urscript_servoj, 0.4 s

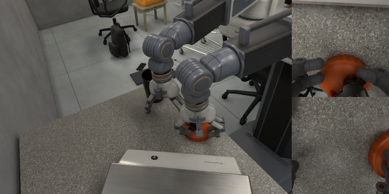R joints -13 86 137 4 -87 -111, 588 -31 36, -2 7 -100, -56 83 6, 126, tips 0 -75 146, 12 74 147, -12 74 147. L joints -8 85 129 4 -94 148, 551 88 27, -17 -4 -98, 76 -64 -10, 44, tips 0 31 129, 12 -30 131, -12 -30 131. Torso joints 715. Camera 859 412 569, -32 -69 -65, -86 50 -11
servoj([-0.2229, 1.5081, 0.137, 0.0682, -1.5099, -1.9449]) # right
rq_move(0) # right
set_thumb([0.000, -0.075, 0.146]) # right
set_index([0.012, 0.074, 0.147]) # right
set_middle([-0.012, 0.074, 0.147]) # right
servoj([-0.1313, 1.4849, 0.129, 0.0663, -1.6456, 2.5842]) # left
rq_move(166) # left
set_thumb([0.000, 0.031, 0.129]) # left
set_index([0.012, -0.030, 0.131]) # left
set_middle([-0.012, -0.030, 0.131]) # left
set_torso([0.715])

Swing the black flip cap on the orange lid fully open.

servoj([-0.2437, 1.4930, 0.134, 0.0101, -1.4796, -1.9195]) # right
rq_move(19) # right
set_index([0.012, 0.057, 0.151]) # right
set_middle([-0.012, 0.059, 0.151]) # right
servoj([-0.1342, 1.4933, 0.125, 0.0664, -1.6545, 2.5842]) # left
set_thumb([0.000, 0.032, 0.130]) # left
